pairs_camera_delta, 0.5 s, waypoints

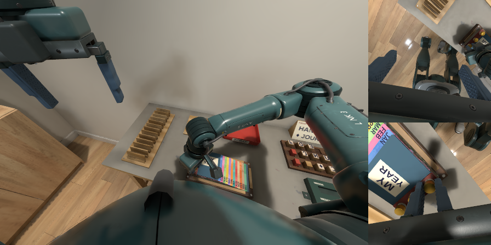R 40 168 460, 0 69 72, -72 50 -48, 19. L -184 -46 226, 0 69 73, 99 -10 10, 110. Base. Head -8 47. Camera 532, 0 -69 -73

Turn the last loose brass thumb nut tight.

R: position x=+0 y=-1 z=+1 rotation rx=-0.2 ry=+47.1 rz=+49.8 grip=-8 | L: position x=+0 y=+0 z=+0 | base forward=+0 left=+0 turn_left=+0.0
